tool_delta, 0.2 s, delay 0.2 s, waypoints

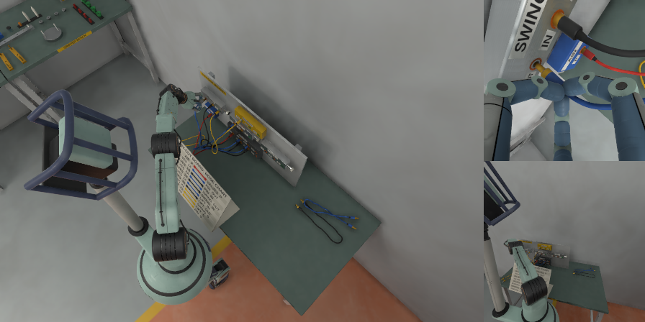R -260 1316 971, 41 83 39, -60 56 -57, 2, tips 0 -9 130, 9 1 134, -9 1 134. Base. Camera 2278, -2 90 43, 100 2 0

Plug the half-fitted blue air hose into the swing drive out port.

R500485509509500500498t500504498i485495489m514495489 B500500500
